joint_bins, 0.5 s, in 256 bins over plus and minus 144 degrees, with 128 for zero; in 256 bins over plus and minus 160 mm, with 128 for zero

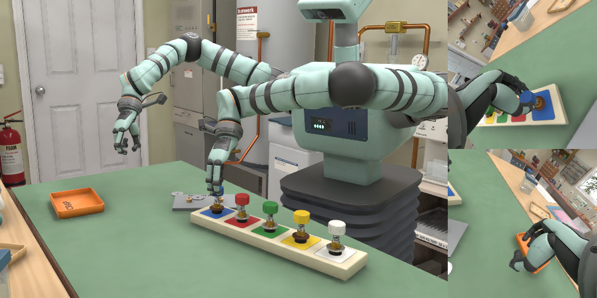R joints -51 128 48 96 138 -37 6, 528 -353 980, -5 17 -98, 96 29 0, 14, tips 15 20 90, 14 58 91, 5 36 63. L joints 110 18 -86 88 108 -118 160, 498 -74 944, 0 0 -100, -88 -47 0, 21, tips 15 -22 104, 20 -56 106, 5 -55 105. Torso joints 205. Base. Camera 1191 576 1263, -72 -65 -23, -67 74 0

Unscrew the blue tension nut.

128 128 128 128 128 128 128 45 128 128 128 128 128 128 128 128 128 130 127 126 126 132 127 132 88 127 142 131 130 117 130 128 120 130 128 128 128 128
